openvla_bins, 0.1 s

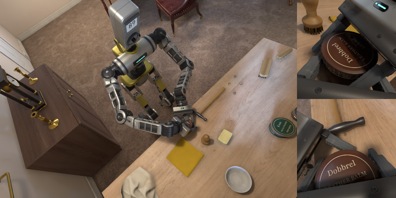R 247 144 932, 71 -7 70, 59 61 -54, 83. L 221 162 929, 14 98 -12, -96 16 22, 78. Camera 927, -24 -49 -84

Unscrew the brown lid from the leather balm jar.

128 128 128 128 128 128 138 128 128 128 128 128 128 139
